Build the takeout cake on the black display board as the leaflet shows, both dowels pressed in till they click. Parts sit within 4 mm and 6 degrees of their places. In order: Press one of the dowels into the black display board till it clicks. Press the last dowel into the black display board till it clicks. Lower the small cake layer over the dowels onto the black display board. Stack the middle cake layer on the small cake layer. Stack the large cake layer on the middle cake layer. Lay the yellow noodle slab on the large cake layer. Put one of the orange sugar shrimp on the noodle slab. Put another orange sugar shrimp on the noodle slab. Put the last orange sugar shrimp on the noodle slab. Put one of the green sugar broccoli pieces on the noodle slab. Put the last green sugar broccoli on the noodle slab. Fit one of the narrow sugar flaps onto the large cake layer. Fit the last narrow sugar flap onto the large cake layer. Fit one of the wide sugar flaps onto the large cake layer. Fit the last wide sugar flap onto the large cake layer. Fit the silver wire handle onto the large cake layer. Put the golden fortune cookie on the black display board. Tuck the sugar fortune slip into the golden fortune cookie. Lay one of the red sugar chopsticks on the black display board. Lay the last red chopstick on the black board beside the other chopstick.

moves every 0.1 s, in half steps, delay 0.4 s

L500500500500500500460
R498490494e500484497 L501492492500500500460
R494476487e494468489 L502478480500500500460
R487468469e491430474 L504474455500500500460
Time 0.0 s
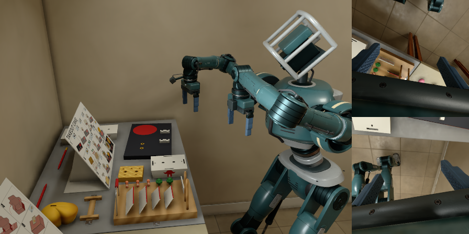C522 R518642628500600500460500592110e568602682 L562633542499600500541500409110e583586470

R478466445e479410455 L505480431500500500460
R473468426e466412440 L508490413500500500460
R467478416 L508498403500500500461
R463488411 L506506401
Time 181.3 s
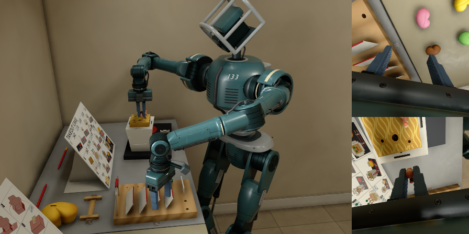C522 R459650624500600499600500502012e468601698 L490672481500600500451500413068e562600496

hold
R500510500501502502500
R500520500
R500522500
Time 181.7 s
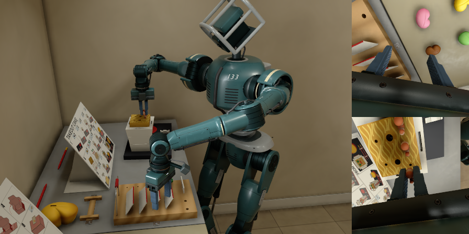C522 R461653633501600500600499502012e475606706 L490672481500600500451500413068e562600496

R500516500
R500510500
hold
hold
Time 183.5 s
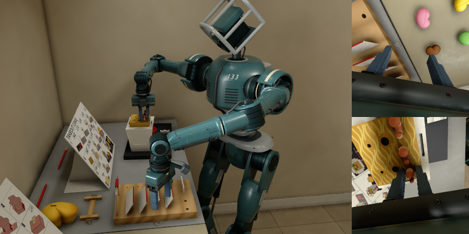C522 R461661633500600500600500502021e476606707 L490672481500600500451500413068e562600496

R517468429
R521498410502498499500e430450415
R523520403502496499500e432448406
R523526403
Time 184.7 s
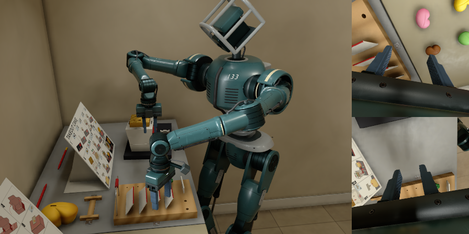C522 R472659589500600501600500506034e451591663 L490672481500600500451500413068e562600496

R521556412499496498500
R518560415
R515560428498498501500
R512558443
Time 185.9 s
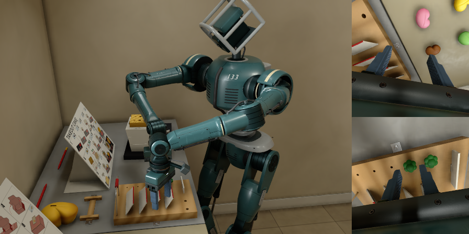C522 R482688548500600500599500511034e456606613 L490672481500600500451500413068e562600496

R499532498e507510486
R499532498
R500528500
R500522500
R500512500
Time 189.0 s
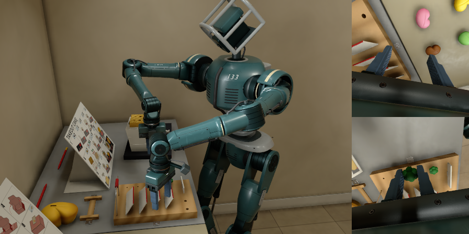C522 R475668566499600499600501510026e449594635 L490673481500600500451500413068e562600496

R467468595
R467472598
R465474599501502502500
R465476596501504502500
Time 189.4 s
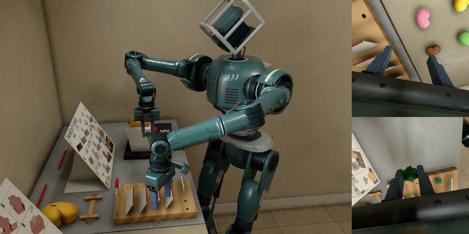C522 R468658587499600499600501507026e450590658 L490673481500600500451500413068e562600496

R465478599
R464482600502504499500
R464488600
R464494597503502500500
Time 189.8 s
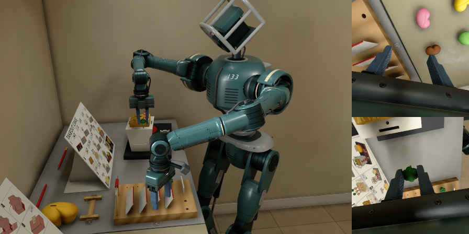C522 R461652608499600499600501505026e458595683 L490672481500600500451500413068e562600496

R469504591e560542547
R473514580
R479520556
R487520531
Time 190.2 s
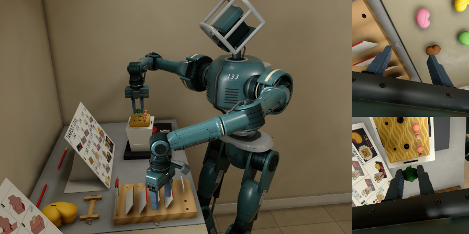C522 R453648630500600499600500503026e471603702 L490672481500600500451500413068e562600496

R495512512
R498504504500502500500
hold
hold
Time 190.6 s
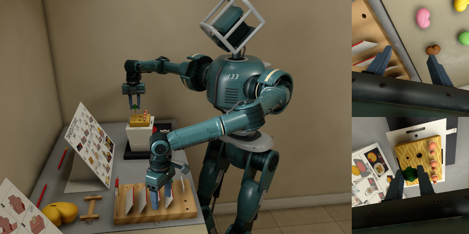C522 R448650646500600500600500502026e483611711 L490672481500600500451500413068e562600496

R499510498
R499518498
R500520500
R501516502
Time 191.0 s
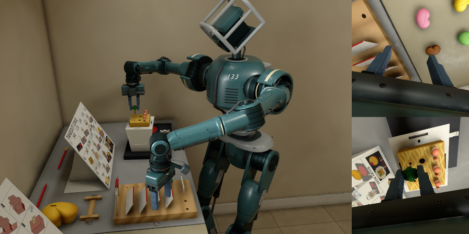C522 R447652648500600500600500502026e484612712 L490672481500600500451500413068e562600496

R500508500
hold
R500500500
hold
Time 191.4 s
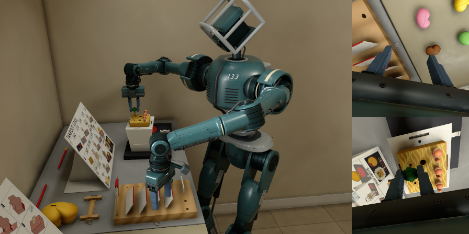C522 R447655648500600500600500502026e484611712 L490672481500600500451500413068e562600496

R500502500
R502510499500498500500
R503516500
R501518502
R501514502500500500508
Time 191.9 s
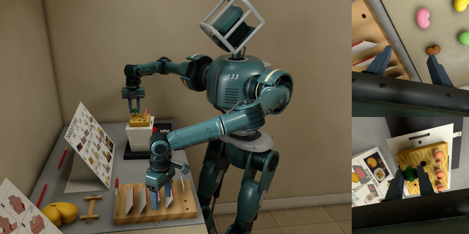C522 R447656648500600500600500502026e484611712 L490672481500600500451500413068e562600496

R500508500
hold
hold
hold
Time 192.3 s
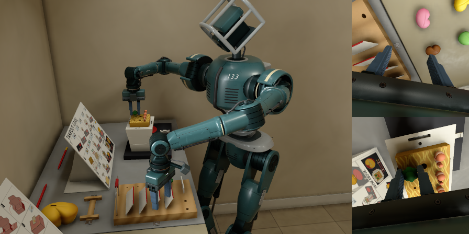C522 R447659648500600500600500503026e485611712 L490672481500600500451500413068e562600496

hold
R500478500
R502456496
R512444474
R525446448
R534470425
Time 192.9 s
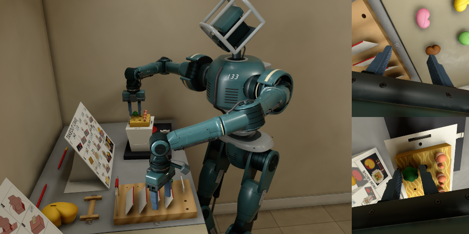C522 R447659648500600500600500502034e485611713 L490672481500600500451500413068e562600496

R543498407500498500500
R546518402
R546524402499498498500
R546528402499498498500e434454411
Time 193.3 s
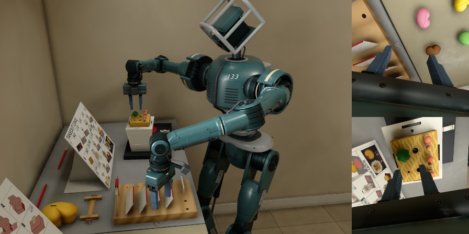C522 R451648640499600500600501502034e480609710 L490672481500600500451500413068e562600496

R546530402499496498500
R545530403
R545534403499498498500
R543536405
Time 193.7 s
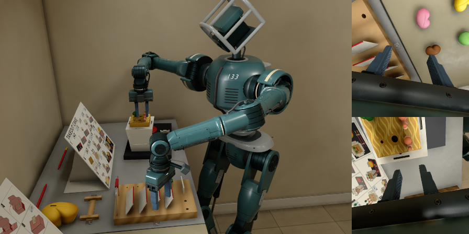C522 R461651619500600500600500504034e466600696 L490672481500600500451500413068e562600496

R542538406498498501500e471488381
R540540404498496501500e482494378
R542542403e492504377
R542546403499498498500
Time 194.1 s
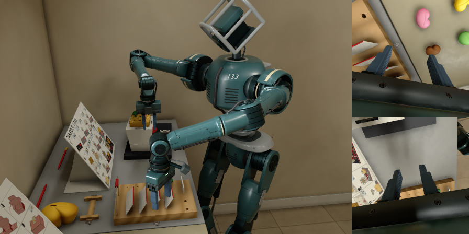C522 R471658598500600501600500506034e453592672 L490672481500600500451500413068e562600496

R540548407499496498500
R538550408
R538552411497498500500
R533556421
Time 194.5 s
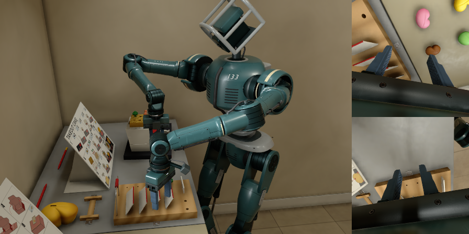C522 R480667577500600501600500508034e449591645 L490672481500600500451500413068e562600496

R528558433
R517548455
R508534475
R501518489
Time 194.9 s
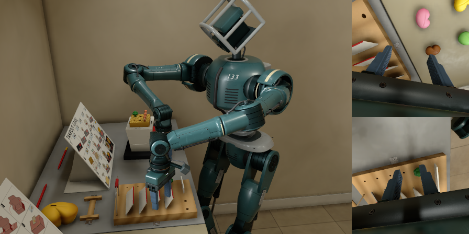C522 R489678557500600501599500510034e453598621 L490672481500600500451500413068e562600496

R499508496498498501500
hold
hold
R498512501
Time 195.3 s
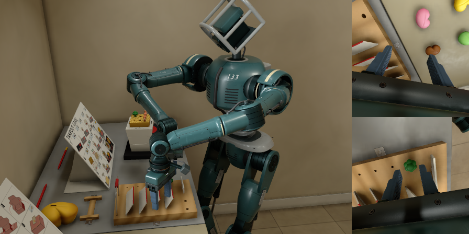C522 R493687549500600500599500510034e457605610 L490672481500600500451500413068e562600496

R498524501
R500532500e503510495
R500532500
R502528499
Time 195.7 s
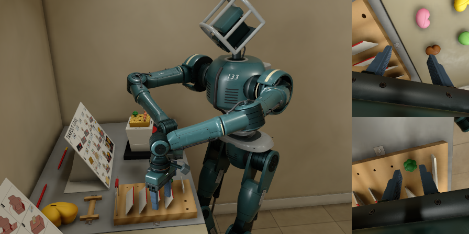C522 R493688549500600500599500511034e458605609 L490672481500600500451500413068e562600496

R500522500
R500512500
R500504500
hold
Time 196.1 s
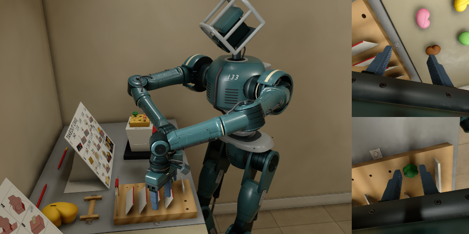C522 R493695549500600500599500511034e458608608 L490672481500600500451500413068e562600496

R500500500500500500497
R500500500500500500496
hold
R500500500500500500497
hold
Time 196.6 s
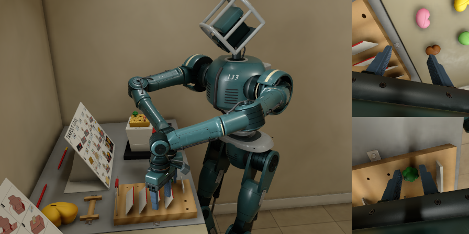C522 R493697549500600500599500511034e459610608 L490672481500600500451500413068e562600496

R500500500500500500497
hold
hold
hold
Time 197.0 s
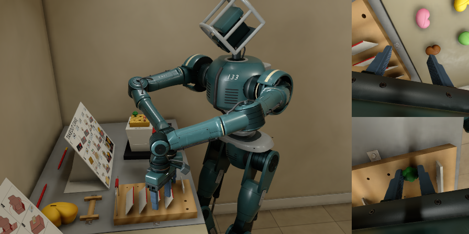C522 R493697549500600500599500511027e459610608 L490672481500600500451500413068e562600496

hold
R500484500
R498466501
R497452505
R493444514
R482436535
R469432560500502500500
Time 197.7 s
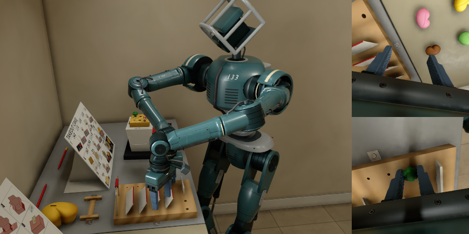C522 R493696549500600500599500511026e459609608 L490672481500600500451500413068e562600496

R460436574
R460444580502502499500
R458448581502504499500e481464599
R458452584
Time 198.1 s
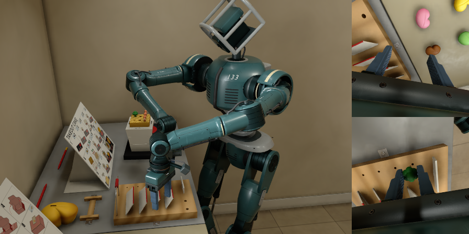C522 R491684553500600500599500511026e455602614 L490673481500600500451500413068e562600496

R455456587
R455458587503504500500
R455460587
R453462588500504500500
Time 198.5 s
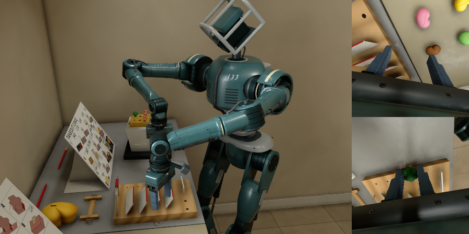C522 R482671570500600499600500509026e450594634 L490672481500600500451500413068e562600496

R452464589
R453464591
R453468591503502500500
R452470589503504500500
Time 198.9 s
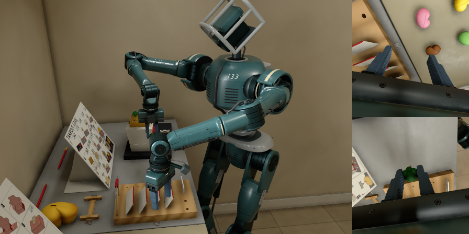C522 R472661589500600500600500507026e450591659 L490673481500600500451500413068e562600496

R450474590501504502500
R450480590
R454492585502502499500
R460504574502502499500
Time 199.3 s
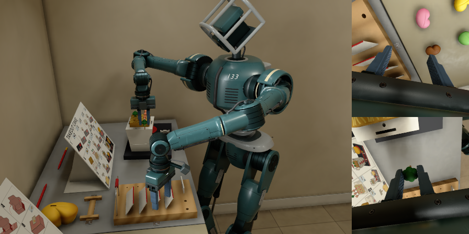C522 R462653608500600499600500505026e458595684 L490672481500600500451500413068e562600496

R471514553
R481516531
R493512514
hold
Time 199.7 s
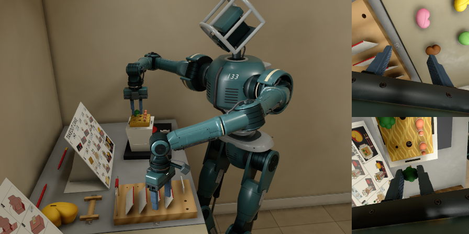C522 R452649628500600499600500502026e470602701 L490672481500600500451500413068e562600496

hold
hold
R497508497501502502500
R499516496
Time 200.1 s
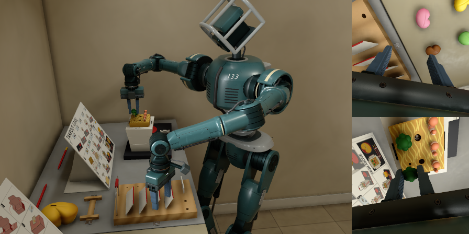C522 R448652636500600499600500502026e475605706 L490672481500600500451500413068e562600496

R500518497
R500514500
R500508500
R500504500
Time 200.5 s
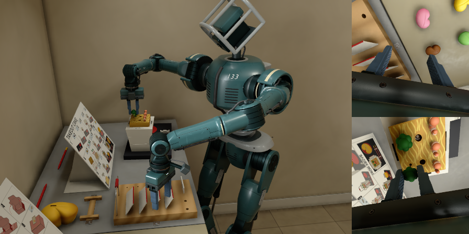C522 R447653636500600500600500501026e475605705 L490672481500600500451500413068e562600496

hold
hold
R500508500
R501516502502498499500
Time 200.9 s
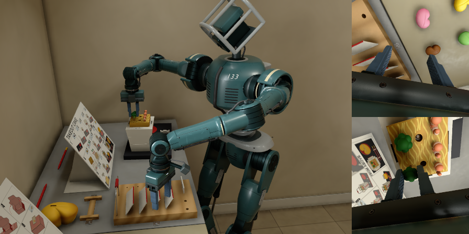C522 R447656635500600500600500501026e475605705 L490672481500600500451500413068e562600496

R501518502
R500514500500500500508
hold
R500502500
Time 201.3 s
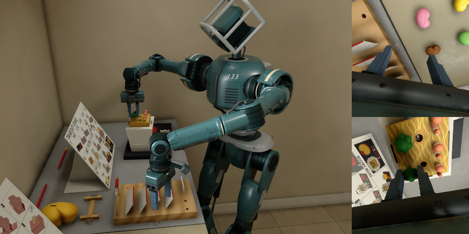C522 R447657636500600500600500501026e475605705 L490672481500600500451500413068e562600496

hold
hold
hold
R500478500
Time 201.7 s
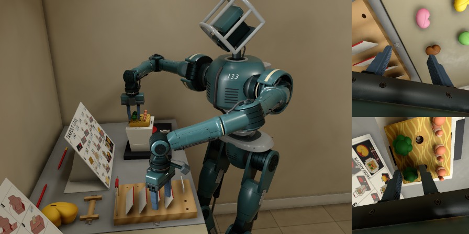C522 R447660636500600501600500502034e474605705 L490672481500600500451500413068e562600496

R503456495500498500484
R515446474498492501500
R527446451498484504500
R541470430498464507500
R546498415495446509500e455468449 Le501500502
R546512415495436512500e458464446
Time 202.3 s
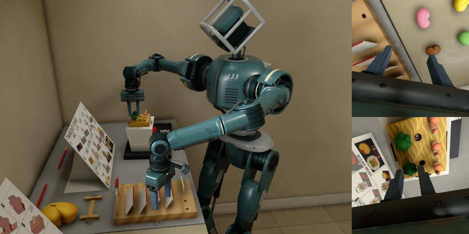C522 R448653635500600500600500503023e474605705 L490672481500600500451500413068e562600496

R543516423496432514500
R538518430497432515500
R536518431498432517500
R535518432500432518500
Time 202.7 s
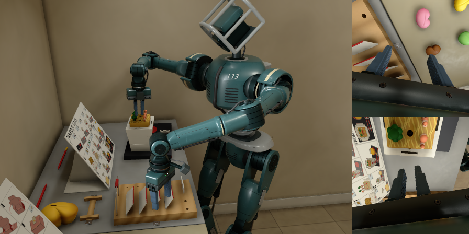C522 R457648618494600497594507533018e466600696 L490672481500600500451500413068e562600496

R535520432503432519500
R533520434504434520500e471478415
R532522432505434522500e476478405
R533522434505434522500e485482401
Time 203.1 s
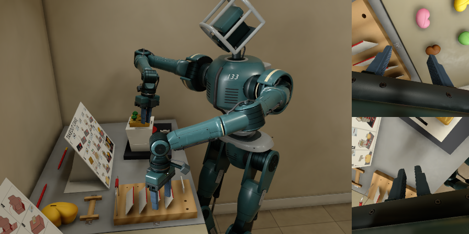C522 R465652603485598490564517575018e458593683 L490672481500600500451500413068e562600496

R533522434508434522500
R532522435510436525500
R530522433512436527500
R532522432513438525500
